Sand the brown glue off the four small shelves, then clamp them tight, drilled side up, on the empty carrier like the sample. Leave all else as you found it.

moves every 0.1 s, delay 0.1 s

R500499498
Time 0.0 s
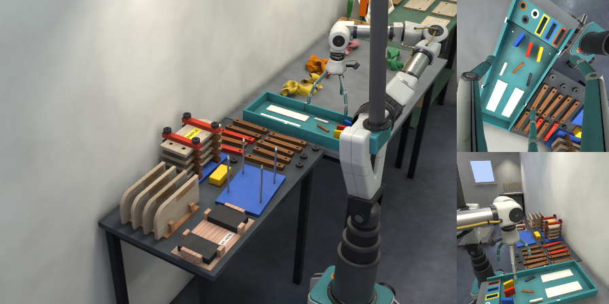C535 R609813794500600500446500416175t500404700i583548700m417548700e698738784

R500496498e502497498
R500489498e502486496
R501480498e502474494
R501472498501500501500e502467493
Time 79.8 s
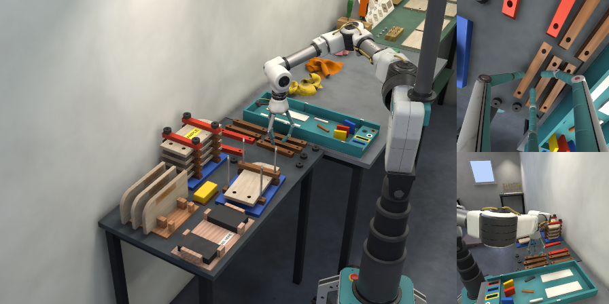C535 R552846773500600500555500583042t500472700i524514700m477513700e627747812

hold
R500504499
R500511499
R501518499
R500521499t500503500i497498500m503498500
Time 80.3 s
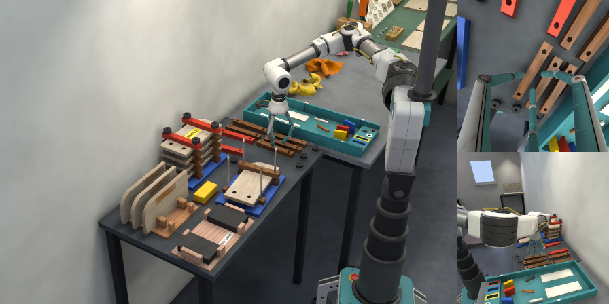C535 R552849773500600500555500583042t500472700i524514700m477513700e626748812

R501519499t500509500i492496500m508496500e497505499
R501514499t500513500i489494500m511494500e497502499
R501507499t500502499i498499499m502499499
Rt500507496i493493496m507493496
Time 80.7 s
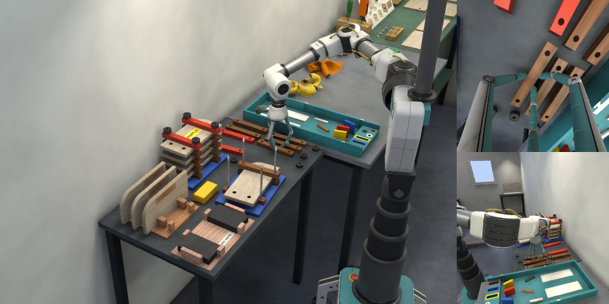C535 R552855773500600500555500583029t500478700i517512700m484512700e625749811

R501501499t500514494i485488492m515487492
R501497499t500518494i481487492m520487492
R501486499t500520494i482487493m519487492
R500473499500499500500i485487493
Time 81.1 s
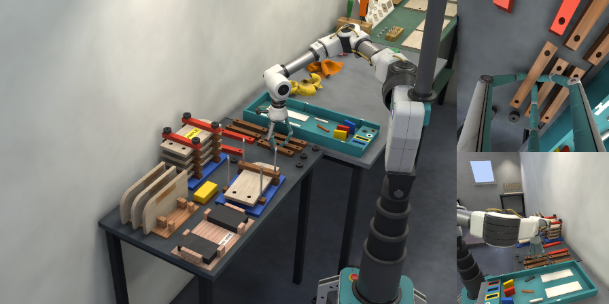C535 R552854773500600500555500583018t500478698i508510696m493510696e625749811

R500456498i489487495m510487495
R501442498500498500500t500519494m508486495
R500432498
R501430498500498500500
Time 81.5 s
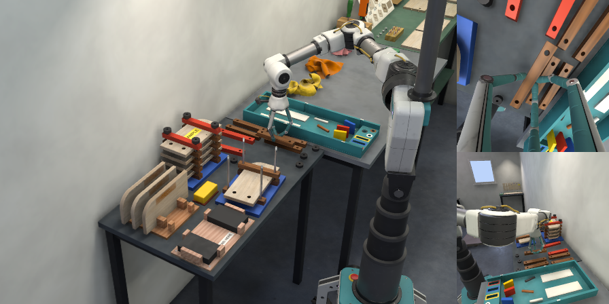C535 R552836773500600500554500584017t500478699i507510696m493509696e629744813

R499433493500498500500i489488494m511488494
R496439486500498499500e495481497
R489451472500498499500e481479493
R483464458500498499500
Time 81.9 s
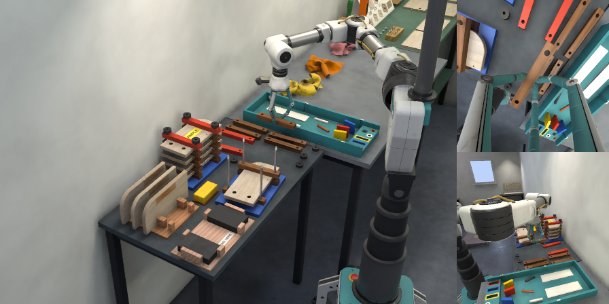C535 R550815769500600500552500586017t500478698i506510696m494510696e628738812

R479476446501498500500
R476482438500498500500
R475485435500498500500
R475486434500498500500
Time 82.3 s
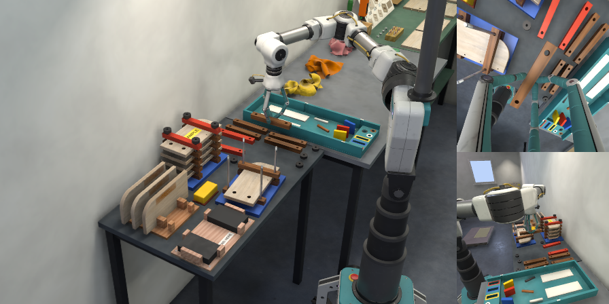C535 R543808749500600500550500587017t500478698i506510696m494510696e611733804

R475486436500498500500e452487469
R476487438500498500500
R476487438
R476487436500498501500
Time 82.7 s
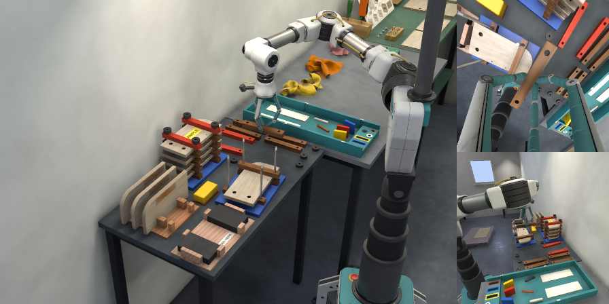C535 R534804727501600501548499588017t500478698i506510696m494510696e593728792

R475487435499498501500
R475487435499497501500
R477492440e465493455
R480499447500498500500e470496458
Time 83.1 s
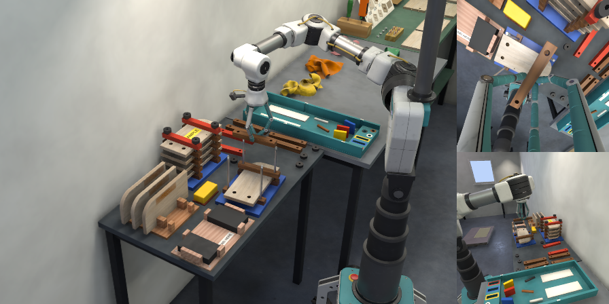C535 R525800705501600500545500589017t500478698i506510696m494510696e579725775

R486509461e479502470
R492517475500499501500e486510482
R496514488
hold
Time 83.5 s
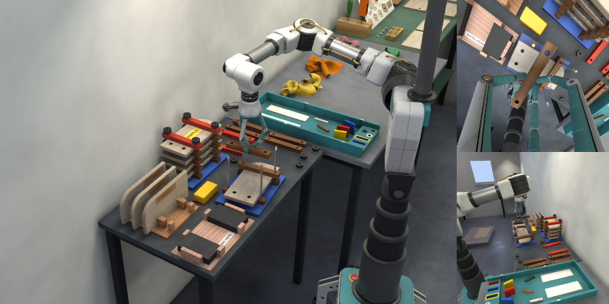C535 R521805694500600501544499590017t500478698i506510696m494510696e573727766

hold
hold
hold
hold
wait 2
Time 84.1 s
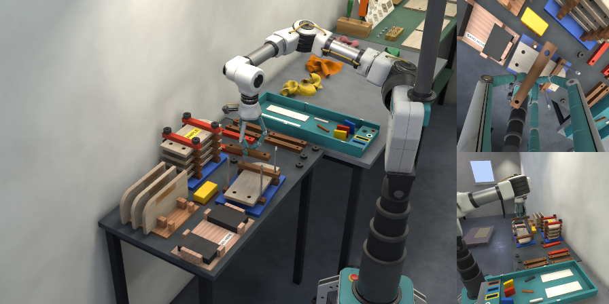C535 R521805694500600500544500590017t500478698i506510696m494510696e573727766

hold
R499500493499499501500
R496501488497499501500
R495503484496499502500
R494504485496500502500
R496505489
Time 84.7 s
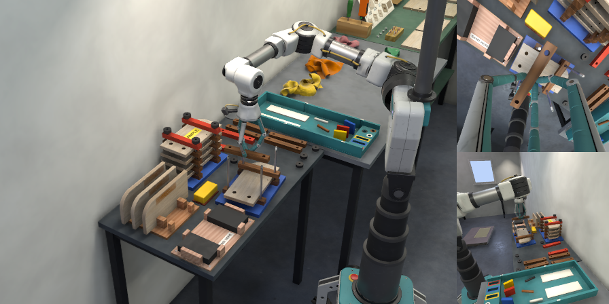C535 R519806690499600497543503590017t500478698i506510696m494510696e572729765

R498507493
R500513496
R501520498
R501531499
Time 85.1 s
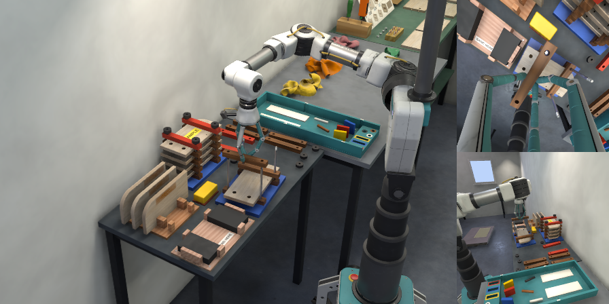C535 R518810688498600495543505590017t500478698i506510696m494510696e571731764

R501541499
R501548499
R501551499
R501549499
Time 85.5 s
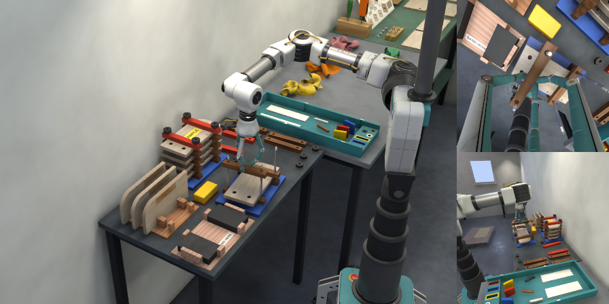C535 R518824688498600495543505590017t500478698i506510696m494510696e570739764

R501546499t500515496i492491496m508490496
R501536499t500505499i497497499m503497499
R501525499t500499500i501500500m499500500e500511500
R501513499t500499500i501501500m499501500
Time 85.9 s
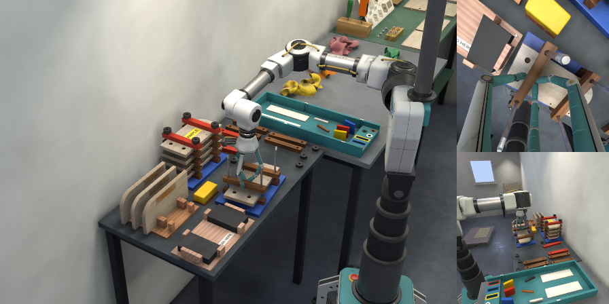C535 R518840688498600495543505590018t500478699i506510696m494510696e569747763

Rt500499500i502501500m498501500
R501501499t500498500i502501500m498501500
Rt500494500i509503501m492503501
Rt500492500i513503502m487503502
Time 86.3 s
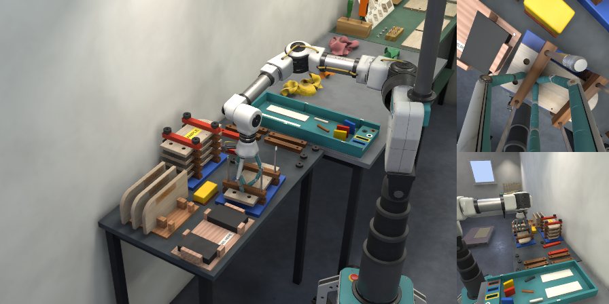C535 R518842688498600495543505590024t500475699i509512696m491512696e569747763

Rt500496500i513503502m487503502
Rt500500501i509501502m490501502
R501496499500502500500
R501484499500511501500t500501500i503500501m497500501
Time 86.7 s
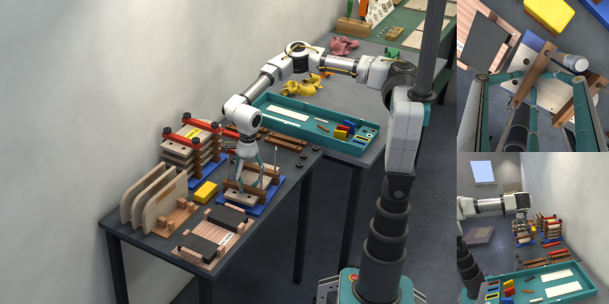C535 R518842688498600495543505590044t500470700i523515699m477515699e569747763

R501468499500522502500
R502451498500534503500
R502441499500543504500
R500436501500549504500
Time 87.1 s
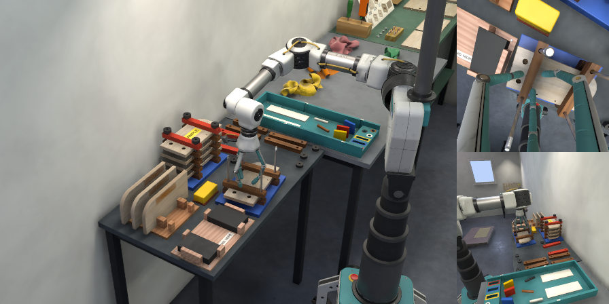C535 R518831688494600496567507574046t500470699i525515699m475515699e570738765

R497437505499552504500
R489446515499554504500e508465502
R480459527499556504500t500502500i498499500m502499500
R470473540500555504500i497498500m503498500
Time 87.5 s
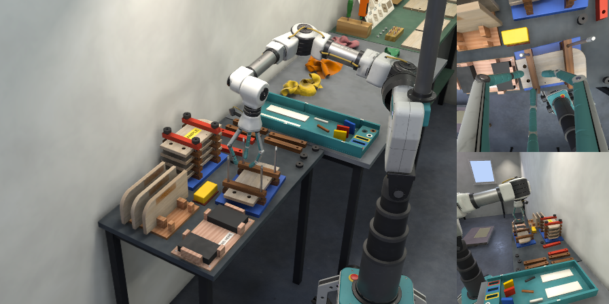C535 R516811692488599501597512521046t500470699i525515699m475515699e573726766

R464484548500554504500t500508498i489494497m510494497
R461490552500552504500t500503500i498499500m501499500
R462493552500550504500t500506499i493496498m507496498
R467494545500544504500t500498502i504502502m496502502
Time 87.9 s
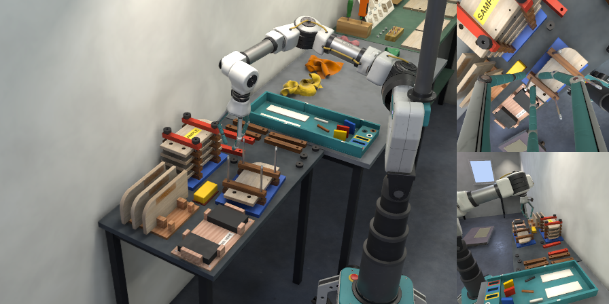C535 R503805709487599509589516458033t500476699i519511698m481511698e574724767

R473495536501536504500t500498501
R483496522501522503500
Ri502501500
hold
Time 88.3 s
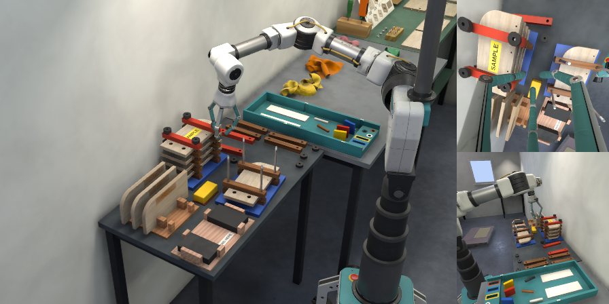C535 R494804721488598514566519427037t500475700i521512700m478512700e573724766

hold
R501499499500500500500
hold
B501500501
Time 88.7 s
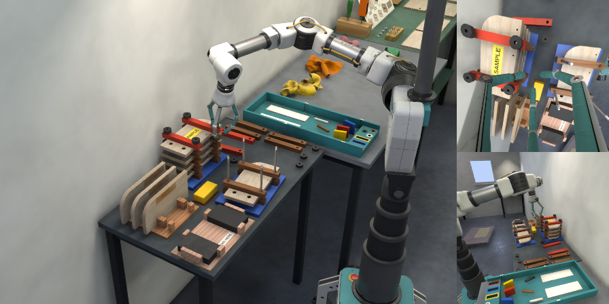C535 R493804722488598514565519426038t500475700i522513699m478513700e573724766

B508502510
B522506525
B536511541
B546515553
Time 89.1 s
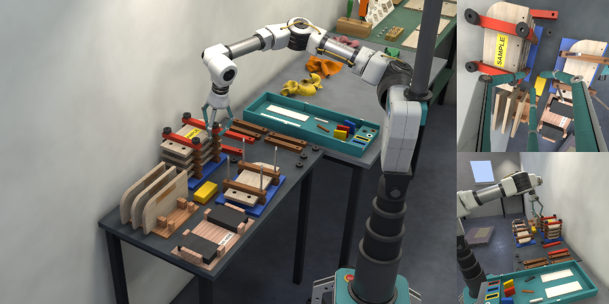C535 R482803711486598513570519431038t500475700i522513699m478513700e557724759

B552517560
B552517560
B546515554
B536511543
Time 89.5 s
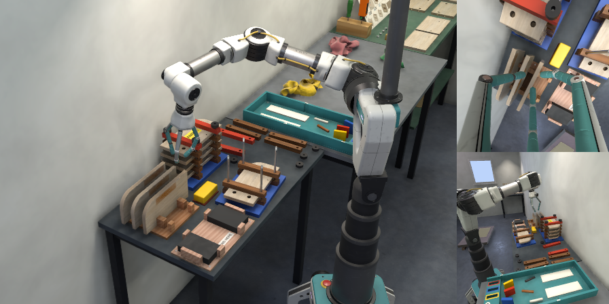C535 R453804674485598511581519445038t500475700i522513699m478513700e520724736

B523506527
hold
hold
hold
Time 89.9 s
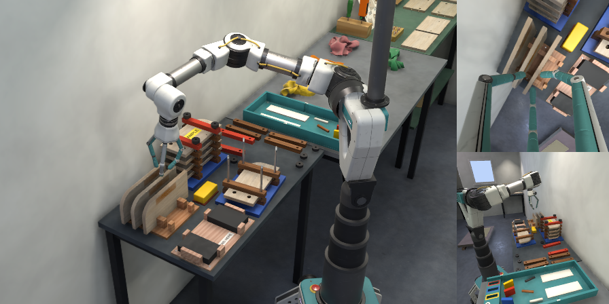C535 R448803665484598510584519448038t500475700i522513699m478513700e512724731

hold
hold
hold
hold
